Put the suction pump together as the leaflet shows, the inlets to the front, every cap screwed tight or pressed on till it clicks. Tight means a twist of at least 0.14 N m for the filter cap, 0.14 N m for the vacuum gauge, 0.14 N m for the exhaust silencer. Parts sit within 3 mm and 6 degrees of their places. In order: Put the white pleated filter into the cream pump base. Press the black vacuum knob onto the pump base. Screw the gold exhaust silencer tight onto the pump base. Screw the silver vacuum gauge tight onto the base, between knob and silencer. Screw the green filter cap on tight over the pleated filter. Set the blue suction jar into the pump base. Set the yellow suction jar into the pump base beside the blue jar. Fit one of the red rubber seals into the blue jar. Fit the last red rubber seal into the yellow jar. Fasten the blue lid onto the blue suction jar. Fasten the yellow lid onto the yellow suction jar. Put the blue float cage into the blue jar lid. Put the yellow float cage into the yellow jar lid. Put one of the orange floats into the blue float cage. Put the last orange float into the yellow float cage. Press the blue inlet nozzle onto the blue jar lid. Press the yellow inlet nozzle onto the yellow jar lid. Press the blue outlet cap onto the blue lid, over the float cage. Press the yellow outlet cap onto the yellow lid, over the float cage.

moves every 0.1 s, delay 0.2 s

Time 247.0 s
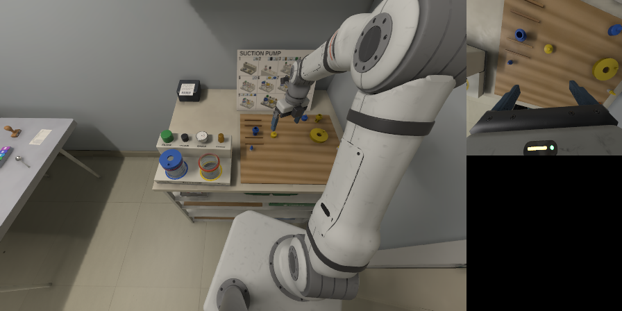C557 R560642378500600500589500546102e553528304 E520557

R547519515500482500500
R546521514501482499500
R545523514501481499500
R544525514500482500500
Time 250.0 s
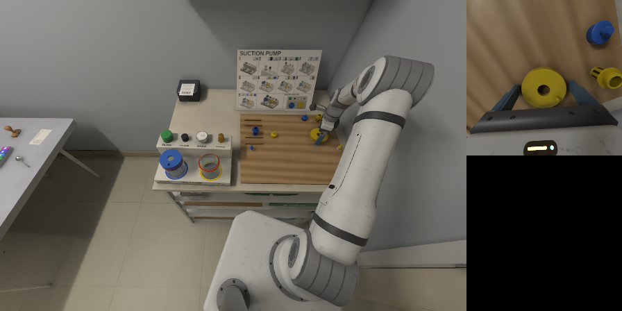C557 R609678394500600500539500592102e582559329 E520557

R500500500500500500460
R500500500500500500490
R499500500500500500490
R499500500500500500490
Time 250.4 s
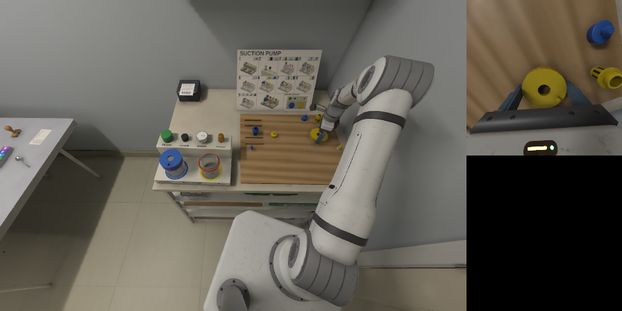C557 R609678394500600500539500592085e582559329 E520557

hold
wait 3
R501493500
R499485499500501500500
R491478496500507500500
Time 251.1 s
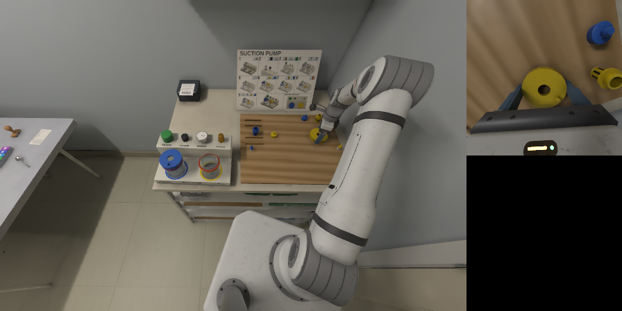C557 R609678394500600500539500592085e582559329 E520557

R480476492500513500500
R467479486499518500500
R457482482499521500500
R452483481500522500500
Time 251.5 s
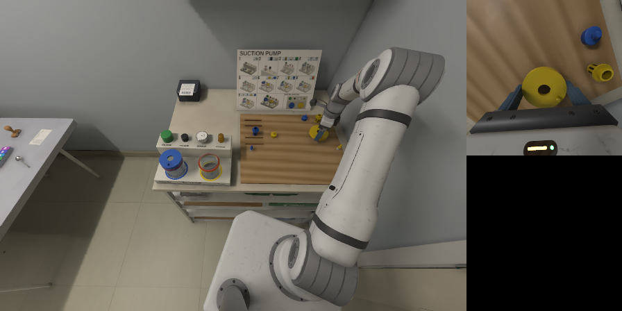C557 R603669391500600500551500586085e576550324 E520557

R451483480500523500500
R452483480499523500500
R452483480499523500500
R451484481500523500500
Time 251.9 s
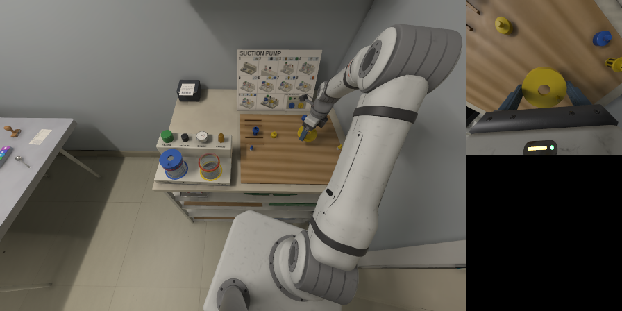C557 R582662383501600500577499563085e564539316 E520557

R451484481500523500500
R452484480499523501500
R452484480499523501500
R451484480500523500500
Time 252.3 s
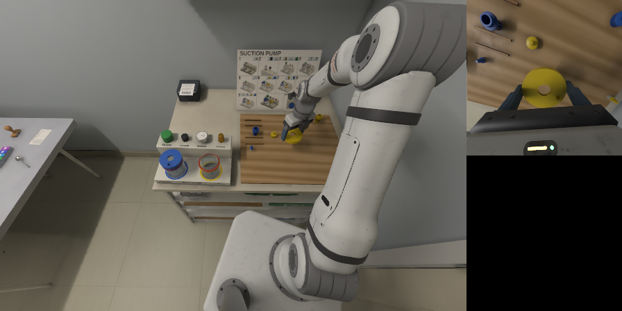C557 R561655374501600500594499533085e553530307 E520557

R451484481500523500500
R451485481500523500500
R451486481500523501500
R450488480500522501500
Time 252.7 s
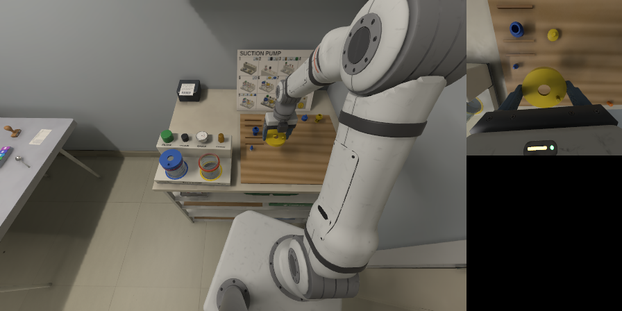C557 R543649366501600500600499503085e546526300 E520557

R450489480499523500500
R450491481500523500500
R450493481500523501500
R449494480500523501500
